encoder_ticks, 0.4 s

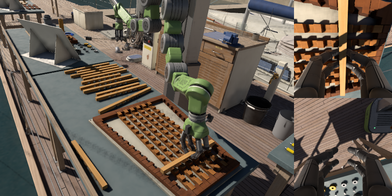R joints 72 -13 77 44 127 139 -35, 214 -606 86, 0 0 -100, 0 100 0, 23, tips 18 -19 146, 18 19 146, -18 19 146, -18 -19 146. L joints 81 16 29 64 130 129 -19, 148 716 43, -5 13 -99, -32 94 14, 11, tips 19 13 146, 18 -14 146, -18 -14 146, -18 14 146. Torso joints 742. Base. Camera 523 1213 633, -27 -81 -52, -96 28 7
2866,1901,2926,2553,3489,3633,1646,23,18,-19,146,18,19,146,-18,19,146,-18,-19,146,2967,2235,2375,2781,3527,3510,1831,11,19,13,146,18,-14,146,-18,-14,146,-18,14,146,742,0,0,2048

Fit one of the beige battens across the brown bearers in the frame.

2867,1902,2925,2553,3489,3633,1646,23,18,-19,147,18,19,147,-18,19,147,-18,-19,147,2982,2279,2360,2721,3538,3540,1806,0,18,-13,131,18,22,123,-18,23,122,-18,-22,124,742,0,0,2048
